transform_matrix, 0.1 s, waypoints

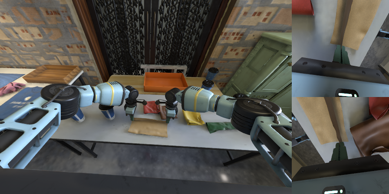R 520 -125 47, -21 2 -98, 98 -8 -21, 2. L 530 119 43, -21 2 -98, -98 8 21, 2. Base. Head 3 45. Camera 161 4 630, 71 4 -71, 5 -100 0
right matrix: 0.077 0.976 -0.206 0.520 0.997 -0.075 0.018 -0.125 0.002 -0.206 -0.978 0.047; gripper: 0.002
left matrix: -0.081 -0.975 -0.205 0.530 -0.997 0.078 0.023 0.119 -0.007 0.206 -0.978 0.043; gripper: 0.002
base: 0.000 0.000 0.000
head: 0.054 0.786

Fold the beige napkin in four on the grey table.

right matrix: 0.078 0.977 -0.197 0.522 0.997 -0.075 0.023 -0.125 0.008 -0.198 -0.980 0.031; gripper: 0.005
left matrix: -0.081 -0.976 -0.200 0.532 -0.997 0.078 0.025 0.119 -0.008 0.201 -0.980 0.027; gripper: 0.000
base: 0.000 0.000 -0.001
head: 0.059 0.786
